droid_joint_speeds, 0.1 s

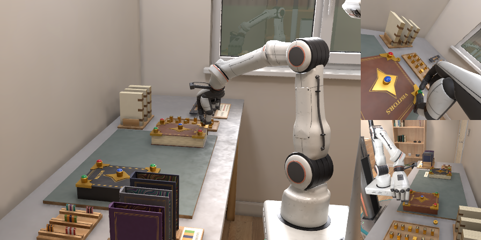R joints 47 1 111 -35 38 30, 433 -456 873, 3 -5 -100, 35 -94 5, 4, tips 24 47 156, 26 80 158, 10 64 89, -14 61 80, -31 59 72. Torso joints 300. Base. Camera 297 1259 1423, 13 -95 -30, -99 -14 1

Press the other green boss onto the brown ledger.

[0.00, 0.00, 0.00, 0.00, 0.00, 0.00, 0.95, -0.001, -0.010, 0.000, 0.000, 0.000, 0.000, 0.000, 0.000, 0.000, 0.000, 0.000, 0.000, 0.000, 0.000, 0.000, 0.000, 0.000, 0.000, 0.00]
